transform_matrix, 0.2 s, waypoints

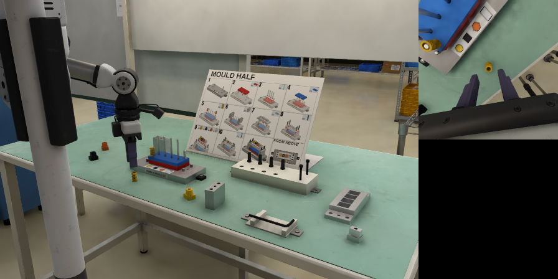R 573 47 64, 0 0 -100, -70 -71 0, 36. Base. Camera -283 -599 452, 86 41 -30, 42 -91 -2
matrix: 0.713 -0.701 0.003 0.573 -0.701 -0.713 0.002 0.047 0.001 -0.003 -1.000 0.064; gripper: 0.036
base: 0.000 0.000 0.000

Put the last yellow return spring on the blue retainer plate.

matrix: 0.713 -0.701 0.003 0.574 -0.701 -0.713 0.001 0.045 0.001 -0.003 -1.000 0.043
